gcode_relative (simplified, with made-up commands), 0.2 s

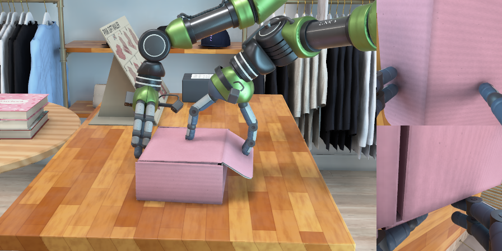R 528 -34 51, 3 74 -67, -21 66 72, 28, tips 0 -23 145, 12 22 147, -12 22 147. L 360 6 81, 21 -2 -98, 98 -5 21, 101, tips 0 59 146, 12 -59 146, -12 -59 146. Base. Camera 370 1125 422, 4 -96 -27, -100 -5 0

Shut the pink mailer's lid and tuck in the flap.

T1 G91 G1 X0.4 Y-0.1 Z-0.2 A0.0 B0.0 C0.0 S27.5
T2 G91 G1 X-20.5 Y1.8 Z5.9 A-0.1 B-5.3 C0.0 S100.4
